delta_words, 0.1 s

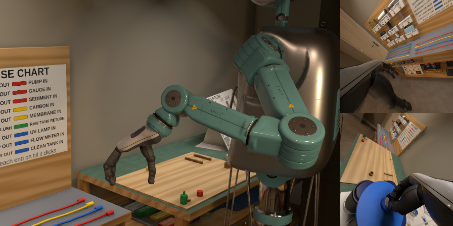R 427 429 2059, -2 100 5, -98 -1 -18, 12, tips 16 33 124, 23 60 125, 7 60 125. L -79 379 1006, 0 100 -1, 100 0 8, 77, tips 15 -1 124, 24 -93 126, 7 -93 126. Base. Camera 658, 1 21 98, 100 -3 0

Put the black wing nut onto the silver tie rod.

R down 6 close 12t501508498i499496499m500495498 L close 1t500500500i500499500m500500500
